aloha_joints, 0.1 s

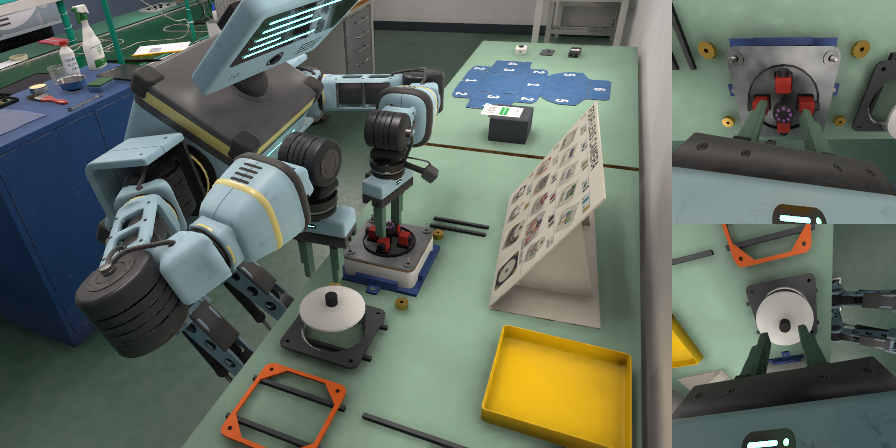R joints 132 61 -81 134 -73 99 -14, 367 -245 158, 0 1 -100, -100 3 0, 40. L joints 122 15 -83 109 93 -96 77, 408 1 100, -1 0 -100, -31 -95 0, 46. Torso joints 336. Base. Camera 668 -869 700, -33 77 -55, 93 35 -7
[2.127, 0.258, -1.449, 1.911, 1.620, -1.683, 1.346, 0.42, 2.309, 1.069, -1.409, 2.337, -1.283, 1.726, -0.237, 0.36, 0.336, 0.000, 0.000, 0.000]

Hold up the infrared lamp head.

[2.127, 0.258, -1.449, 1.911, 1.620, -1.684, 1.346, 0.42, 2.316, 1.074, -1.403, 2.328, -1.267, 1.733, -0.204, 0.36, 0.336, 0.000, 0.000, 0.000]
